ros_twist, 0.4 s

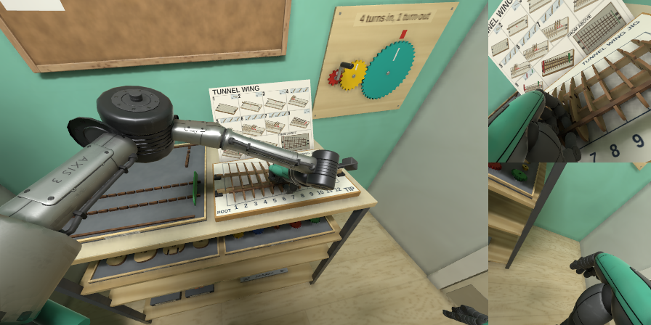R 301 -433 711, 0 0 -100, 100 0 0, 96, tips 15 -12 123, 21 106 124, 4 106 125, -13 107 122, -28 104 102. L 532 14 888, 9 13 -99, -84 -52 -14, 0, tips 18 -34 106, 19 -54 108, 7 -45 64, -10 -43 58, -22 -42 52. Base. Head 15 30. Camera 154 24 1282, 74 23 -63, 26 -96 -4

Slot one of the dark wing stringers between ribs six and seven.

right_twist: {linear: {x: 0.000, y: 0.000, z: 0.000}, angular: {x: 0.00, y: 0.00, z: 0.00}}
right_gripper: {position: 0.096}
right_thumb: {thumb_x: 0.000, thumb_y: 0.000, thumb_z: 0.000}
right_index: {index_x: 0.000, index_y: 0.000, index_z: 0.000}
right_middle: {middle_x: 0.000, middle_y: 0.000, middle_z: 0.000}
right_ring: {ring_x: 0.000, ring_y: 0.000, ring_z: 0.000}
right_little: {little_x: 0.000, little_y: 0.000, little_z: 0.000}
left_twist: {linear: {x: 0.000, y: 0.000, z: 0.000}, angular: {x: 0.00, y: 0.00, z: 0.00}}
left_gripper: {position: 0.005}
left_thumb: {thumb_x: 0.000, thumb_y: 0.002, thumb_z: 0.000}
left_index: {index_x: -0.002, index_y: -0.008, index_z: 0.000}
left_middle: {middle_x: 0.000, middle_y: 0.000, middle_z: 0.000}
left_ring: {ring_x: 0.000, ring_y: 0.000, ring_z: 0.000}
left_little: {little_x: 0.000, little_y: 0.000, little_z: 0.000}
cmd_vel: {linear: {x: 0.000, y: 0.000}, angular: {z: 0.000}}
head: {pan: 0.00, tilt: 0.00}
